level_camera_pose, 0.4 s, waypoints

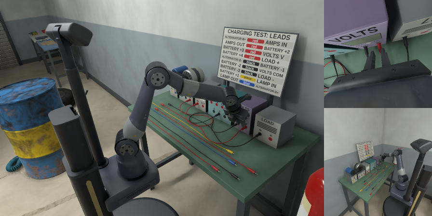R 342 647 936, 39 88 28, 60 -1 -80, 19. Base. Camera 723, -5 48 87, 100 10 0
R585662484539588528560499420019 B500500500

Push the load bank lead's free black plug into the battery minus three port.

R557651512525587542587499450019
